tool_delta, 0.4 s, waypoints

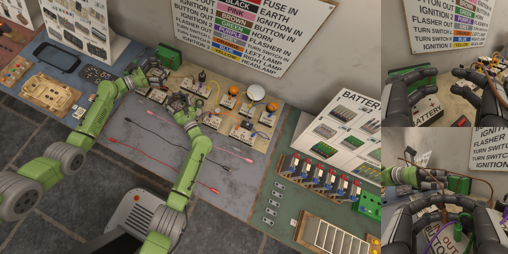R -81 713 403, -45 3 89, 89 -1 45, 0, tips 19 -7 131, 18 4 131, -18 11 130, -18 -11 130. L -123 679 521, 87 6 49, 49 0 -87, 23, tips 19 19 131, 18 -19 131, -18 -19 131, -18 19 131. Base. Camera 790, -1 94 34, 100 1 0

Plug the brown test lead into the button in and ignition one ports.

R483498498500499501500t500518485i500475478m500476483r500524482 L500500501500500500500t500500500i500500500m500499500r500501499 B500500500
